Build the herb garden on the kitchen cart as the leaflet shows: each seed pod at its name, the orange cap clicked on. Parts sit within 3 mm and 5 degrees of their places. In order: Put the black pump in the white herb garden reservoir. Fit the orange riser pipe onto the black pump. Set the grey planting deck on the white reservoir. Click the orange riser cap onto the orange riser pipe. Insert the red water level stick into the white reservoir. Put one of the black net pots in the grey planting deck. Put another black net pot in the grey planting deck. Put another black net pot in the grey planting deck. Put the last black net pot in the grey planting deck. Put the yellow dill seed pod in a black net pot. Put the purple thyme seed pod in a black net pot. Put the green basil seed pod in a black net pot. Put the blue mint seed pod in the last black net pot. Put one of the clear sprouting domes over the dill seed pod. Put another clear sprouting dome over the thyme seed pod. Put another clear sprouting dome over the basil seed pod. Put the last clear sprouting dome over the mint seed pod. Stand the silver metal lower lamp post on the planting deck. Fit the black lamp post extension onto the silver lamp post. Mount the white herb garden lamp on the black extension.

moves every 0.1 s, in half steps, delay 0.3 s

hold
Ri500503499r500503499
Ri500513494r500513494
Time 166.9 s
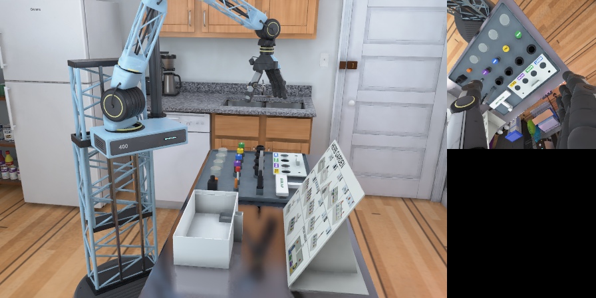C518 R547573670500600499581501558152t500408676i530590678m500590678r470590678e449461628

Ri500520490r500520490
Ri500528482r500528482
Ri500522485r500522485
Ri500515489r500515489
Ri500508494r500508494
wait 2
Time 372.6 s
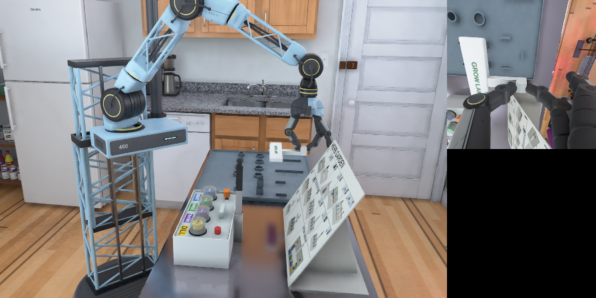C518 R573599581498600500599502489015t500479675i530595676m500517677r470596676e472479604

R439446424
R436450421
R436454418
R436458418
R435462416
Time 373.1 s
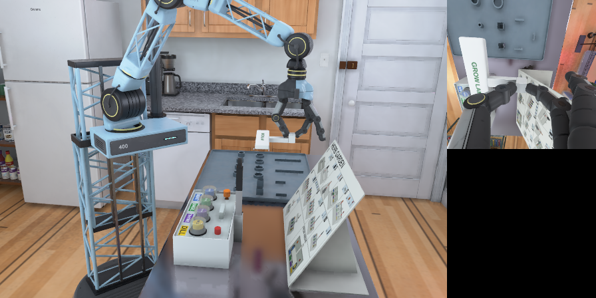C518 R558583562498600500599502489015t500479675i530594677m500517677r470595677e458472601

R434468417
R434472414
R434476414
R432480413
R430488412
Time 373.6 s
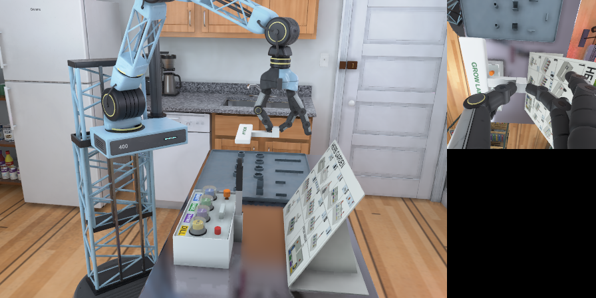C518 R541572541498600500599502489015t500479675i530594677m500517677r470595677e447468598

R432496410
R435514416
R441528425
R457538447
R477540471
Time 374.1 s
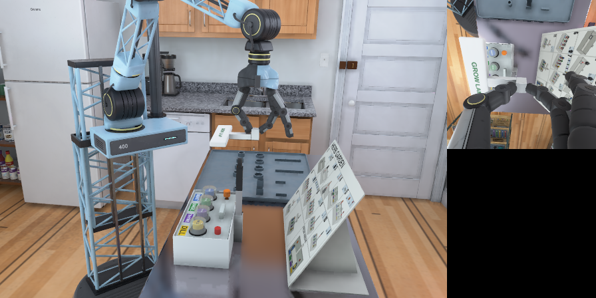C518 R523568518498600500599502489015t500479675i530594677m500517677r470595677e441468592

R491528489
hold
hold
hold
hold
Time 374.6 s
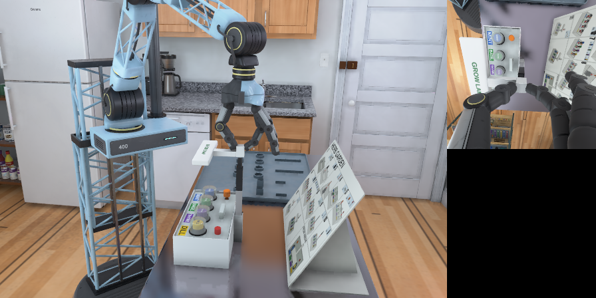C518 R514577506498600501599502489015t500479675i530594677m500517677r470595677e439470585

hold
R499502502
R500506503500500503500
R500508503502500504500
R502510501
R500512500
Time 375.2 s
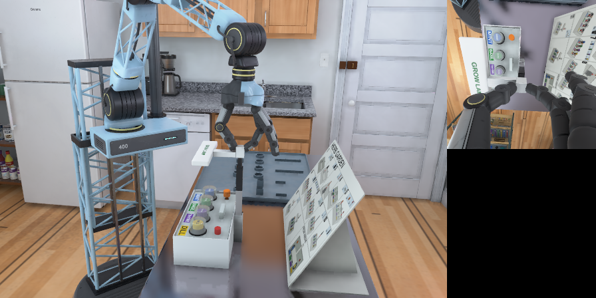C518 R513577506498600500599502489015t500479675i530594677m500517677r470595677e439470585

R498510499
R500510500
R500510500
R500510500
R500510500
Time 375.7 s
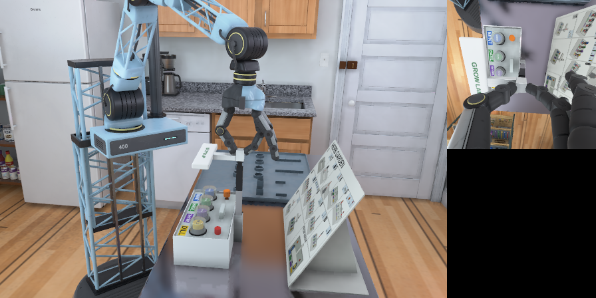C518 R514580507496600501599504489015t500479675i530594677m500517677r470595677e440471584

R500510500
R500510500
R498510499t500512496m500483493
R497510500t500500499m500499500
R499508502t500499500m500501500
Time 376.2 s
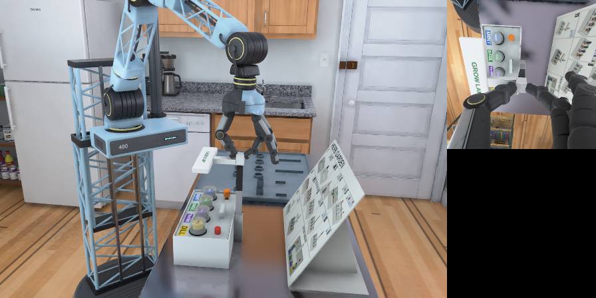C518 R514583507496600501599504489015t500479675i530594677m500517677r470595677e441472583

hold
Rt500500499
Rt500499500m500501500
Rt500497500m500503500
Rt500497500m500504500
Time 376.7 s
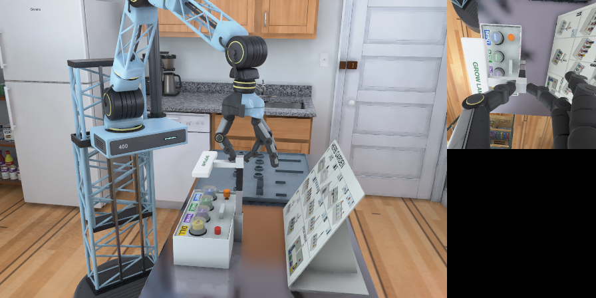C518 R514585507496600501599504489020t500476675i530594677m500519677r470595677e441472583

R500494500m500502500
R500474500t500494500i500511494m500506500r500511494
R498454506i500517491m500504500r500517491
R495442524t500493501i500519489m500507501r500519489
R489438546t500492501i500518488m500509501r500516489
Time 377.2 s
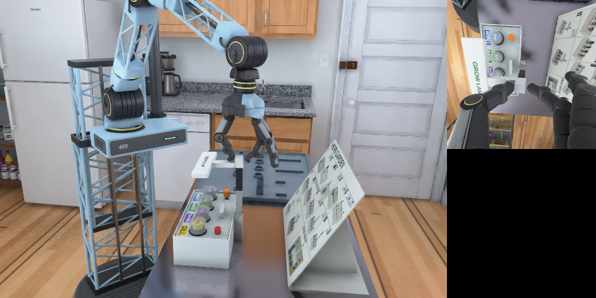C518 R514585507496600501599504489026t500473675i530594677m500522677r470595677e441472583

R483432567t500490501i500514490m500511501r500512491
R478428581t500490500i500510492m500511500r500510492
R479430586t500493500m500508500r500507494
R481440583i500502498
R484460570i500504496
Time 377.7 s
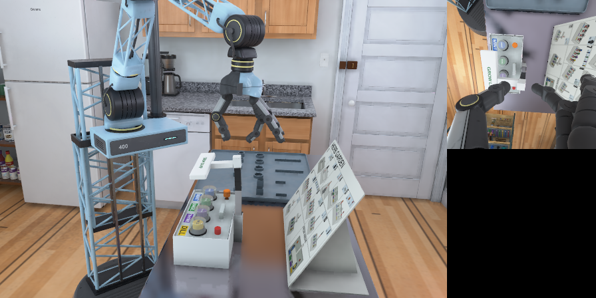C518 R512570515496600501599504489046t500464676i530619662m500533678r470617663e436466593

R488480551
R494496525
hold
Ri500503497
hold
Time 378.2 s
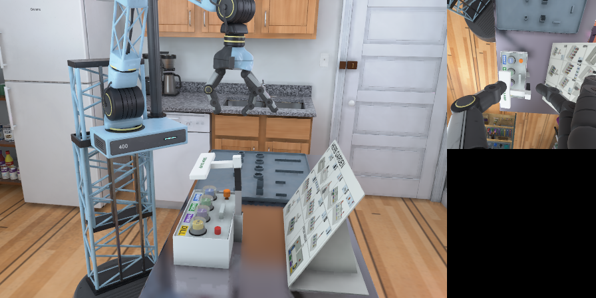C518 R507557534496600500599504489060t500457676i530622660m500540678r470624657e427458608

Ri500505496
hold
Ri500504497
Ri500501499
hold
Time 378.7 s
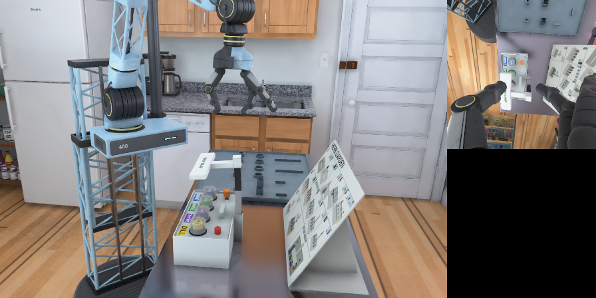C518 R507557535496600501599504489060t500457676i530622660m500540678r470624657e426457609

Ri500499501
Ri500501499
hold
Ri500501499
hold
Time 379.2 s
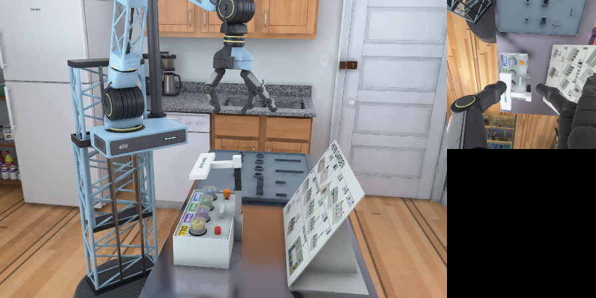C518 R507557535496600501599504489060t500457676i530624658m500540678r470624657e426457609

hold
Ri500502498
hold
hold
hold
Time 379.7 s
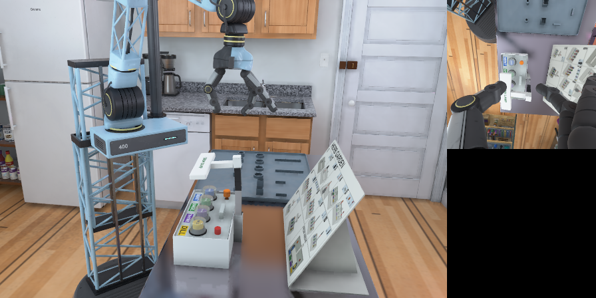C518 R507557535496600501599504489060t500457676i530623658m500540678r470624657e426457609

done
